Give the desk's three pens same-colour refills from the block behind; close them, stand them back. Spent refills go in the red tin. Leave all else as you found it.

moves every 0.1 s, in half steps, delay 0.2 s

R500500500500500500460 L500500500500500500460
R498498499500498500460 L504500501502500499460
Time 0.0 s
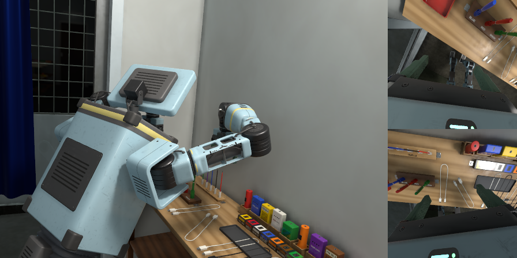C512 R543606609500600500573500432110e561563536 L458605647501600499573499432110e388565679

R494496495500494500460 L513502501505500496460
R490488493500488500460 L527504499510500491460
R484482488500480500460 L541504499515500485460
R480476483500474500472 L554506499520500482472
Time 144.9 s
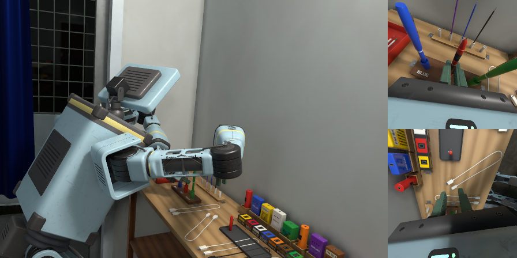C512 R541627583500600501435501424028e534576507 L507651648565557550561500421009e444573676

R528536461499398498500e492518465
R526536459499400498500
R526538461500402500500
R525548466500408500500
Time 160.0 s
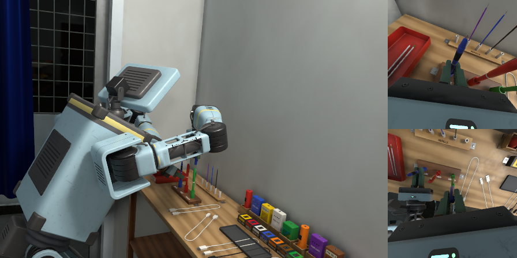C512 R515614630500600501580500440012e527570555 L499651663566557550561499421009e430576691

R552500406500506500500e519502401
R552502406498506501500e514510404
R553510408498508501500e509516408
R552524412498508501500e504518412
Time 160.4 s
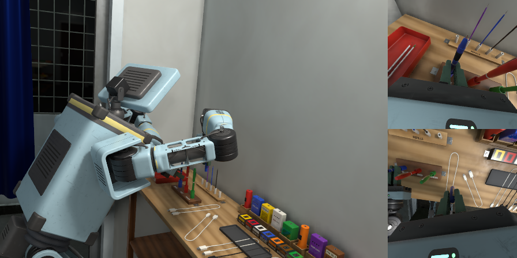C512 R527614609500600501577500436012e533571533 L499651663565557550561499421009e430576691

R551538417500508500500
R551552423500508500500
R550560427500508500500
R548564430500508500500
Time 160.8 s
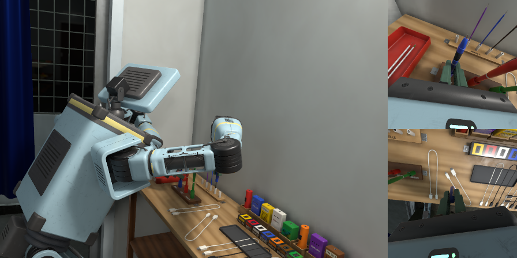C512 R538619590500600500573500431012e535575513 L499651663565557550561499421009e430576691

R547566430498508501500
R541576440499508498500
R532584451499506498500e488528460
R519588472500504500500e494524479
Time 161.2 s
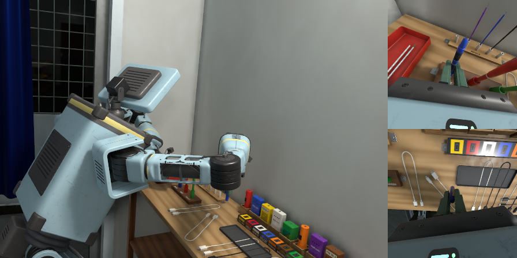C512 R548633574499600500568501427012e533583499 L499651663565557550561499421009e430576691

R509586489
R501568498
R500542500
R501526502
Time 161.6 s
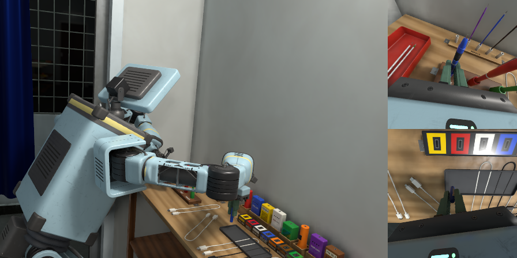C512 R553652566499600500566501425012e531590493 L499651663565557550561499421009e430576691

R501518502
R498508501
hold
hold
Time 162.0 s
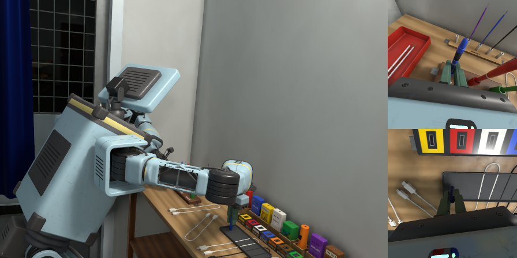C512 R553659567500600500566500425012e531593494 L499651663565557550561499421009e430576691

R500502500
R500502500500500500514
hold
hold
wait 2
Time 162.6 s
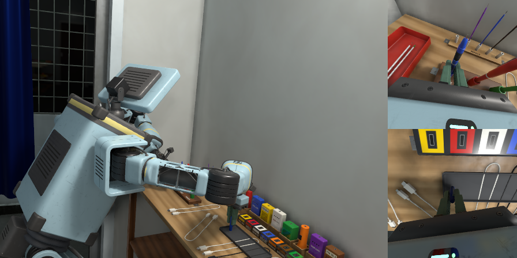C512 R553659567500600500566500425012e531593494 L499651663566557550561499421009e430576691

hold
R500498500
R500488500500506500500
R500470500500516500500
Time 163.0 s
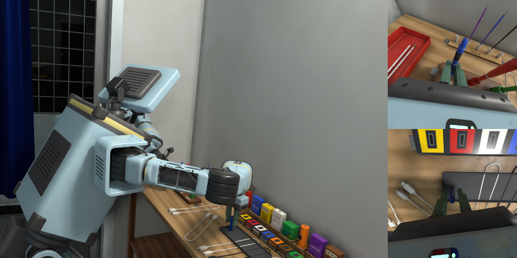C512 R553660566500600500566500425026e531593494 L499651663565557550561499421009e430576691

R501442502500532500500
R499420504501548502500
R490414515501572502500e503466510
R480418531498592501500e506462521
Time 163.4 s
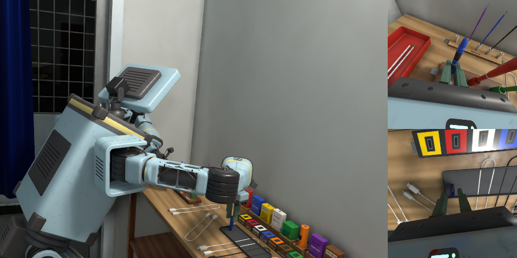C512 R553653567500600500556500417026e531591493 L499651663565557550561499421009e430576691

R472436541498600501500e509468533
R470454548500600500500
R468464549501600502500
R466464549501600502500
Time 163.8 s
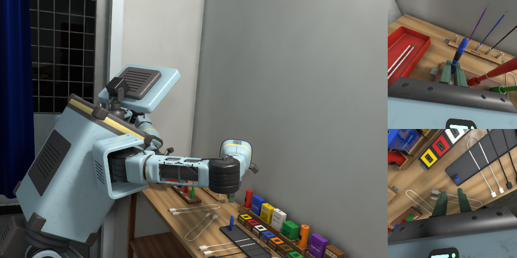C512 R549635572500600500495500400026e532583497 L499651663565557550561499421009e430576691

R467464551500600500500e506474544
R467466553500600500500e504466549
R464468556500600500494e498450552
R461470561500600500500e496450557
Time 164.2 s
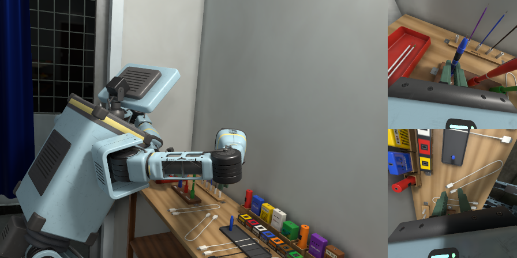C512 R542627583500600500428500431026e534579507 L499651663565557550561499421009e430576691

R458474570502598499500e494458566
R452486580502592501500
R449494590501584502500
R448500594500576500500
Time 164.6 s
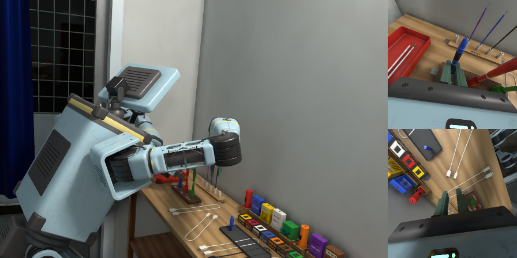C512 R533621597501600500400501499020e534569520 L499651663565557550561499421009e430576691

R449504596500570500500
R448504594500570500500e471486596
R450504594502570499500e464484593
R450504594502568499500e458488593
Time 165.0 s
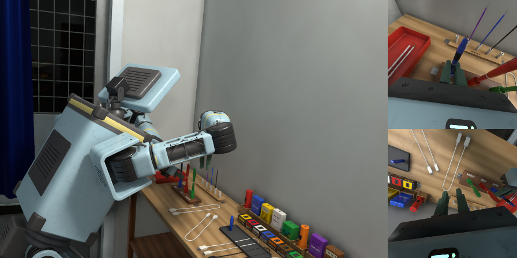C512 R522620617500600499416500555020e530565541 L499651663565557550561499421009e430576691

R448504594500568500500e451494591
R448504594500570500500e445500591
R448504594502570499500e439504591
R448504594502568499500e430508589
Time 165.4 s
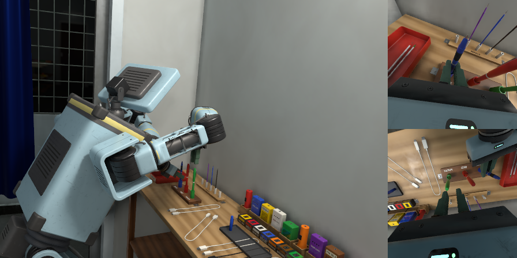C512 R511621638500600499455501589020e521562563 L499651663565557550561499421009e430576691

R454512586502572499500
R468534561500586500500
R483556534500596500500e482546530
R494566514502594499500e504548513
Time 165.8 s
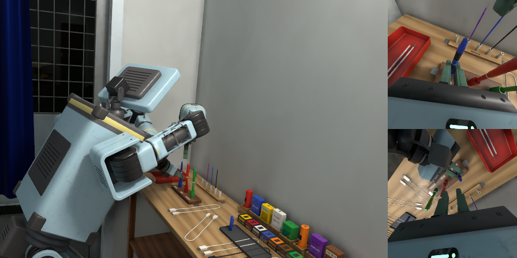C512 R500622658500600499508501600020e506565582 L499651663566557550561499421009e430576691

R499562502502584499500
R500544500500560500500
R500526500500536500500
R500512500500516500500
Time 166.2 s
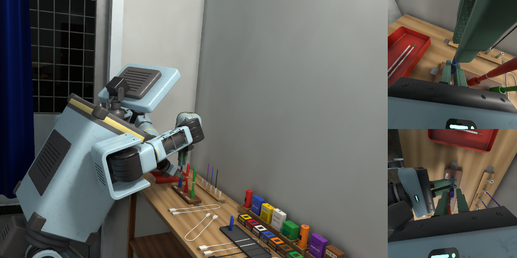C512 R497636663500600499569500572020e504573587 L499651663565557550561500421009e430576691

hold
hold
R500500500500500500480
hold
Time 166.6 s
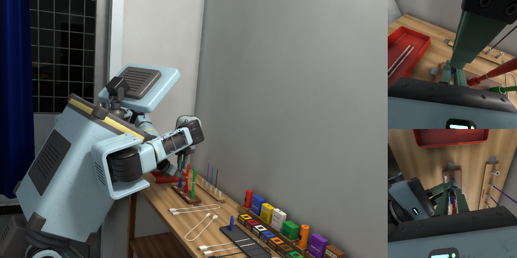C512 R497639663500600499580500559020e504574587 L499651663565557550561499421009e430576691

hold
hold
R500500500500498500500
R500500500500468500500
R500500500500426500500
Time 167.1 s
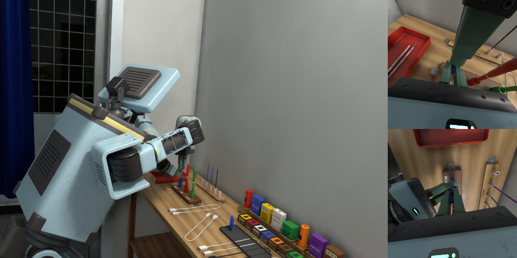C512 R497639663500600499580500559009e504574587 L499651663565557550561499421009e430576691

R500500500500402500500
R500500500500396500500
R500500500500396500500
R500500500500396500500
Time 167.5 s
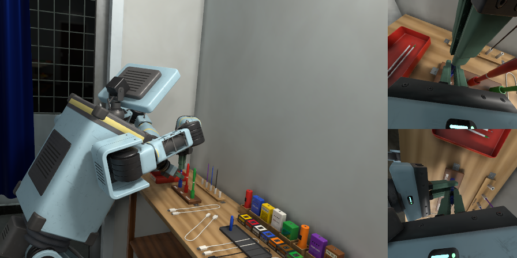C512 R497639663500600500545500589009e505576587 L499651663566557550561499421009e430576691

R500500500500396500500
R500500500500396500500
R500500500500396500500
R500500500500396500500
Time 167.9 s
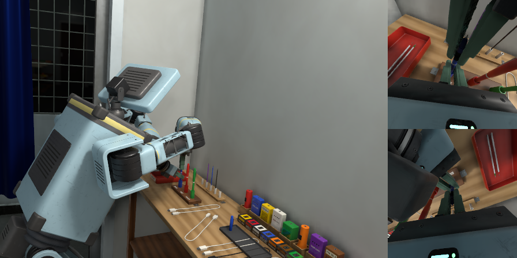C512 R497639663501600500477500597009e506578587 L499651663566557550561499421009e430576691

R500500500498396501500
R500500500500394500500
R500500500500394500500
R502500499499396498500
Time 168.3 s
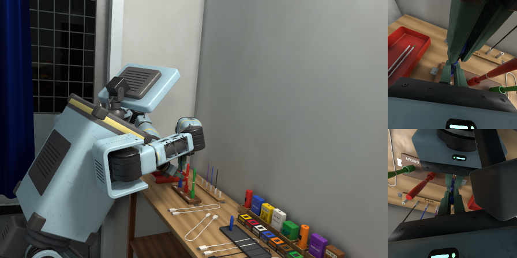C512 R497639663500600500410500544009e506580587 L499651663566557550561499421009e430576691

R500500500499396498500
R500500500500396500500
R502500499500396500500
R502500499499396498500
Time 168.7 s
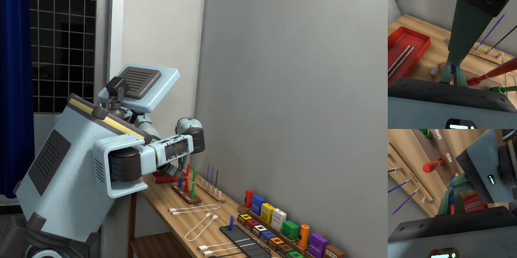C512 R497639663500600501406501466009e507582586 L499651663566557550561499421009e430576691

R500500500499396498500
R500500500499396498500
R500500500499394498500e499500502
R502500499500394500500
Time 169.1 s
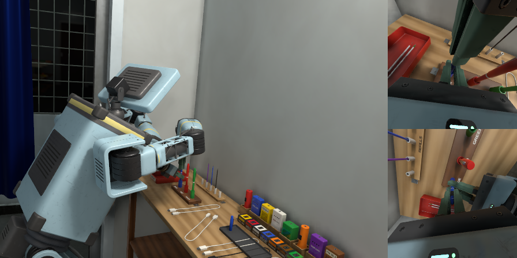C512 R497639663500600501458501409009e507583586 L499651663565557550561499421009e430576691

R502500499500396500500
R502500499499396498500
R500500500499396498500
R501500502499396498500
